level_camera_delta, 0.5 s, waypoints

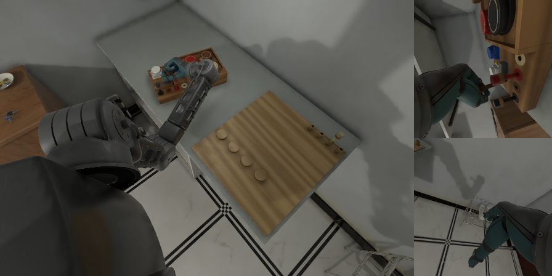R 342 573 -440, 0 100 0, 95 0 31, 96, tips 15 -12 123, 21 106 124, 4 106 125, -13 107 122. L -185 614 601, -88 44 -17, 22 5 -98, 0, tips 15 -40 124, 24 -49 125, 6 -49 124, -10 -42 59. Base. Head 72 64. Camera 1501, 0 90 44, 100 0 0

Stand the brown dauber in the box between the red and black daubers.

Rt500500500i500500500m500500500r500500500 L504442495500503501501t501495499i499504499m500500500r500499500 B500500500 E499500
